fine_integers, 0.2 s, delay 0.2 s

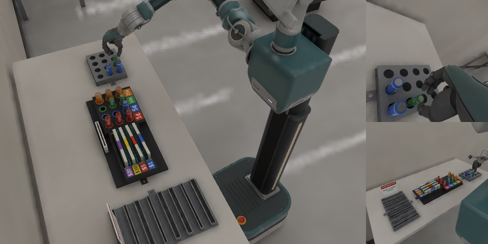R 404 -615 95, 0 0 -100, 65 -76 1, 25, tips 15 27 124, 23 67 125, 6 67 125, -10 40 66, -22 39 59. Base. Camera 784 588 1179, -32 -52 -79, -86 51 1
40416,-61470,9480,29445,10811,35,2521,1537,2675,12440,2350,6703,12519,646,6690,12519,-1004,4035,6593,-2161,3931,5942,0,0,0

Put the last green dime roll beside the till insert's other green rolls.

40435,-61398,8765,29425,10784,18,2176,1537,2975,12441,2350,6503,12519,646,6390,12519,-1017,4058,6520,-2088,3937,5897,-8,-17,1
